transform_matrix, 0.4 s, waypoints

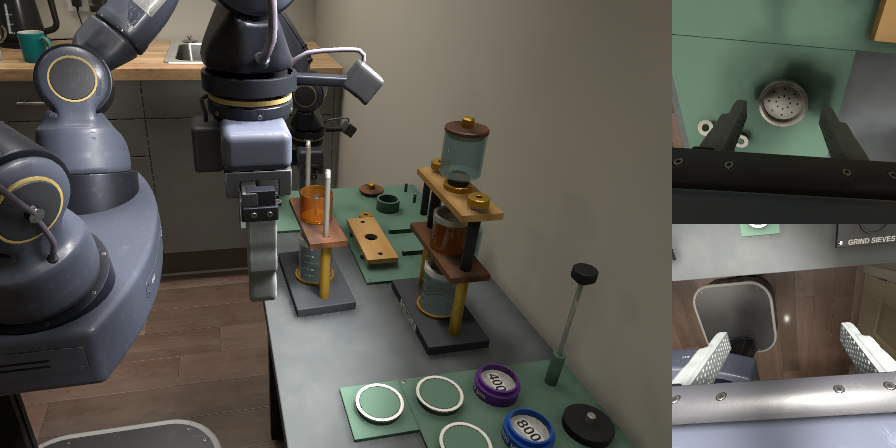R 303 -321 272, 0 0 -100, 0 -100 0, 110. L 454 257 41, 0 0 -100, -2 -100 0, 72. Base. Camera 276 -710 503, 22 86 -47, 97 -22 4
right matrix: 1.000 0.000 -0.002 0.303 0.000 -1.000 -0.001 -0.321 -0.002 0.001 -1.000 0.272; gripper: 0.110
left matrix: 1.000 -0.015 0.002 0.454 -0.015 -1.000 -0.002 0.257 0.002 0.002 -1.000 0.041; gripper: 0.072
base: 0.000 0.000 0.000

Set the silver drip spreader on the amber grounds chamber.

right matrix: 1.000 0.000 -0.001 0.303 0.000 -1.000 -0.001 -0.321 -0.001 0.001 -1.000 0.272
left matrix: 1.000 -0.013 0.004 0.454 -0.013 -1.000 -0.001 0.258 0.004 0.000 -1.000 0.018
